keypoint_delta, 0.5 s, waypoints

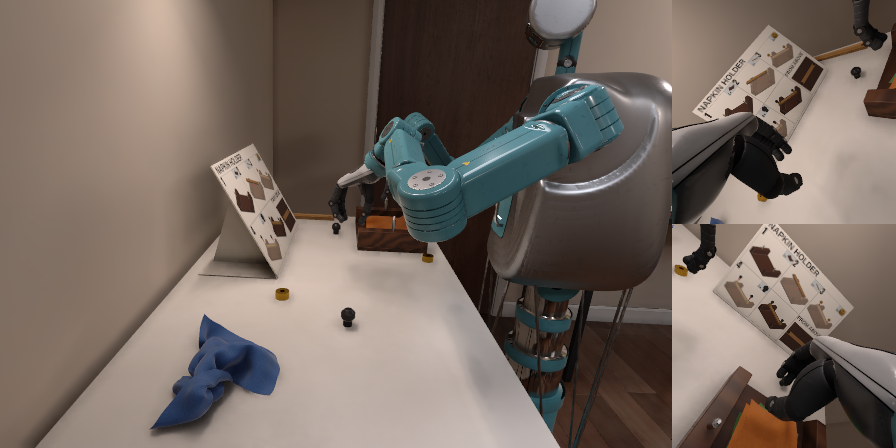R 127 284 1195, 0 100 0, -99 0 13, 30, tips 15 24 124, 21 70 125, 4 69 125. L 52 284 958, 0 100 1, 89 0 -46, 31, tips 15 -24 124, 21 -70 126, 4 -70 125. Base. Camera 436, 1 30 95, 100 -4 0

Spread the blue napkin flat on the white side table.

R500500500496500500505499499i501500501 L500500500504499498496499502t500500500i500500499m500500500 B502648630
